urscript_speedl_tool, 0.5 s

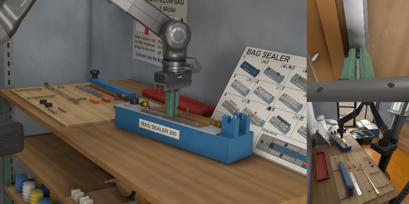R 66 368 1394, 0 100 0, -69 0 -72, 5. Base. Camera 461, 1 24 97, 100 -4 0

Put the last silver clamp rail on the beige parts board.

speedl(in_tool([-0.002, 0.001, -0.001, 0.00, 0.00, 0.00]), a=5)
rq_move(187)
set_base([0.000, 0.000, 0.000])
